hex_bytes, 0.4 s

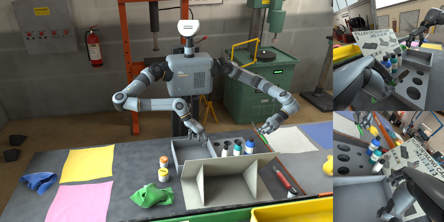R 141 810 1070, 0 100 -1, 79 -1 -61, 74, tips 16 2 123, 28 92 125, 6 93 125, -13 40 67. L 512 814 1149, -57 80 20, 49 13 86, 10, tips 16 -31 124, 24 -57 126, 6 -58 124, -14 -43 56. Base. Camera 1782, -2 50 87, 100 4 0

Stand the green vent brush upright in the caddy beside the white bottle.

8008008008008008003968008008008008008008008008008008008008557EC8018C68E16D9FFF800800800800800800800800800800800800800800800
